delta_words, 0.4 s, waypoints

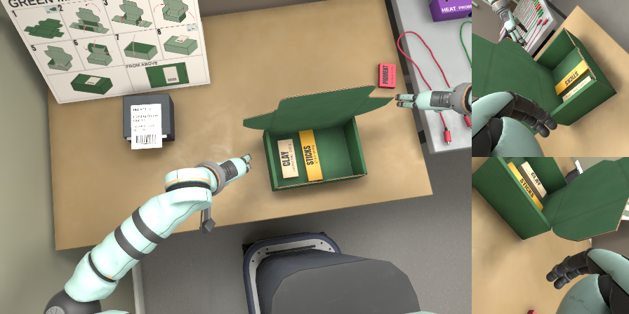R 435 874 307, 9 95 29, -99 5 14, 63, tips 13 1 104, 17 77 105, 3 77 105. L -18 816 131, -15 98 15, -87 -6 -48, 46, tips 12 -10 104, 18 -68 105, 4 -69 105. Base. Camera 1810, 0 98 20, 100 0 0

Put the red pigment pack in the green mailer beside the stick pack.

R left 17 down 23 away 106 tipaway 6 ccw 2 tipright 1 open 1t500500500m500500500 L away 1 close 1t500499500i500501500 B500500500
